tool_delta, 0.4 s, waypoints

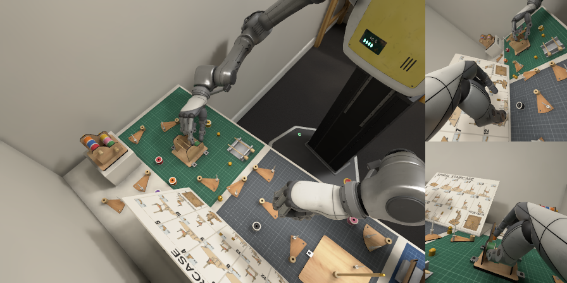R -80 678 398, 5 69 -72, -54 -59 -60, 18, tips 15 27 134, 16 75 136, 6 47 80, -10 43 72. L 158 564 131, -18 97 -16, 93 11 -35, 24, tips 14 -23 134, 16 -79 135, 7 -47 80, -11 -44 72. Base. Camera 737, -3 87 50, 100 4 0

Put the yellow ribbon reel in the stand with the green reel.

R508487459502506515506t499496500i500503500m500500500r499500500 L500500500t500500500i500500500m500500500r500500500 B500500500
